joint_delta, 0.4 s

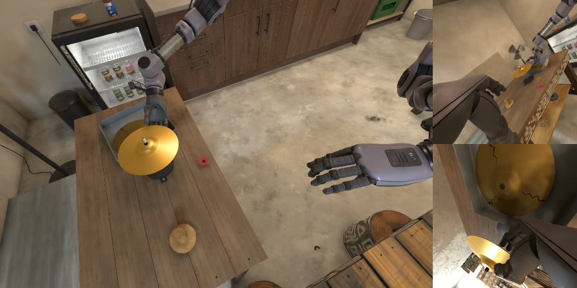R joints 2 41 63 114 -49 84, 508 -460 922, 79 58 20, 20 7 -98, 35, tips 15 22 124, 23 72 125, 5 71 125, -13 71 122, -33 70 109. L joints 7 3 116 54 -87 -48, 477 113 1044, 16 -35 -92, -40 83 -38, 96, tips 15 12 123, 26 -105 124, 5 -106 125, -16 -106 122, -40 -102 103. Torso joints 594. Base. Camera 767 18 1448, -48 -35 -81, -51 86 -7

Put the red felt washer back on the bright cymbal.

R393579586550538522532t500483500i502517500m500517500r498518500l496519500 B500500500
